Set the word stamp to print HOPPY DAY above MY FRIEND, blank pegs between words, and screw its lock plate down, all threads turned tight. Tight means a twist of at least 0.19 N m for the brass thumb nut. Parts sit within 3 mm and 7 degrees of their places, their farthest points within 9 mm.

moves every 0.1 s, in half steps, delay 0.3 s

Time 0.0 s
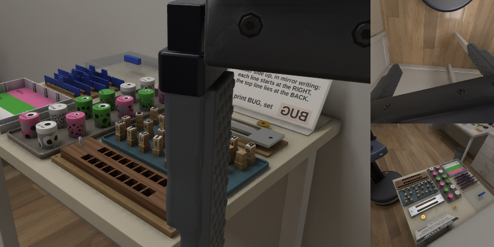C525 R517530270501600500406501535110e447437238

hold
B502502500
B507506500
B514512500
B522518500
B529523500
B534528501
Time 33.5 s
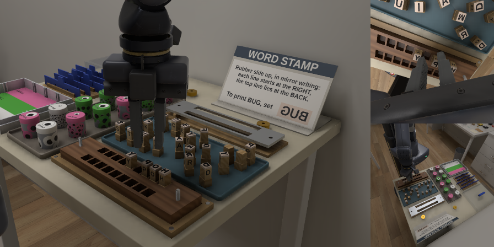C525 R489571378500600500600500502019e444444357

R534500493500400500500
R534500493500400500500
R534500493500398500500
R534498493502400499500
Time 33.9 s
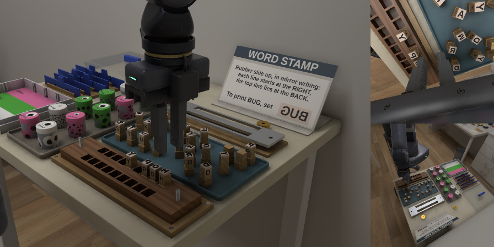C525 R496571377500600500571500570019e448446357

R532502494502404499500
R531504495500410500500
R522510496500434500500
R512514497500464500500
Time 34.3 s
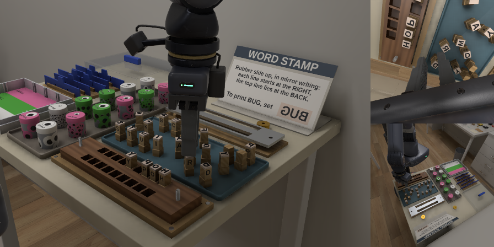C525 R504571375500600500503500600019e453448356

R504508498500484500500
hold
hold
hold
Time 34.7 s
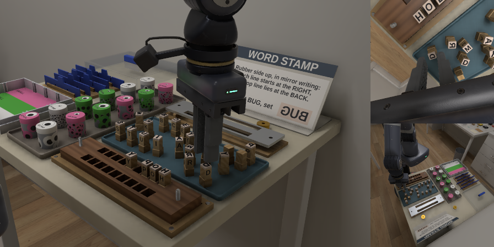C525 R509573374500600500455500589019e457450357

R500500500
hold
hold
R498500501
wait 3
R500516500
R498530501
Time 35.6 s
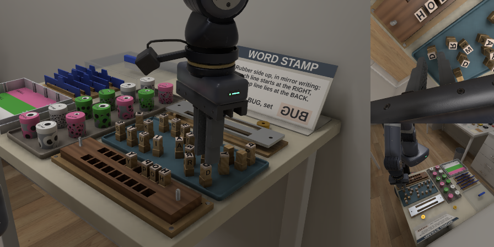C525 R509574375500600500453500589019e457451357

R497532499
R499526498
R500514500
hold
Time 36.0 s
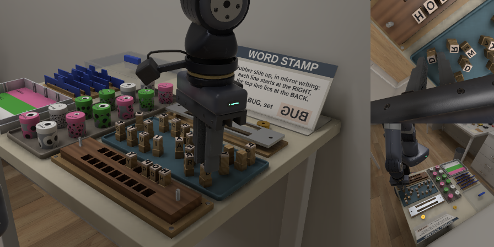C525 R509578375499600500453500589019e460452358

hold
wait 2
R499500498500500500490
hold
hold
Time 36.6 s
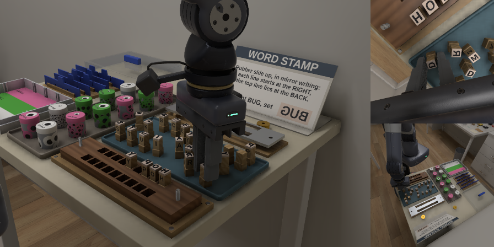C525 R509581375500600500453500589019e462454359

hold
R498494501
R500468500500500500497
R498442501500502500497
R490442502500510500497
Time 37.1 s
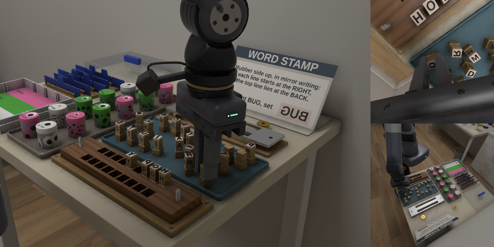C525 R509581375500600500453500589012e462454359

R475456507500522500497
R448474515500550500497
R425488524500576500500
R411496528498590501500
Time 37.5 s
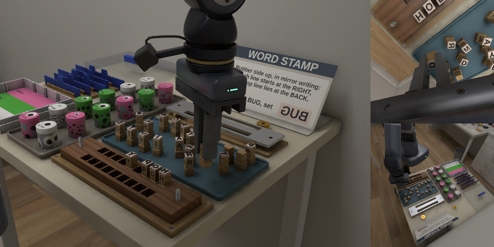C525 R508571375500600500456500590012e455449357

R408500529498594501500
R410500528500594500500
R417502525500586500500
R442506518500562500500
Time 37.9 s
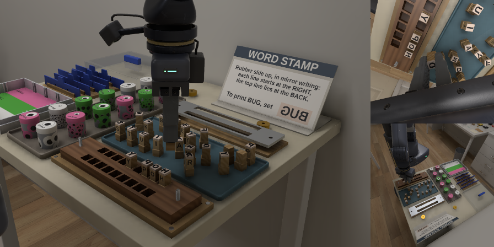C525 R493568380500600500507500600012e444444357

R467508511500536500500
R486506504501516502500
hold
hold
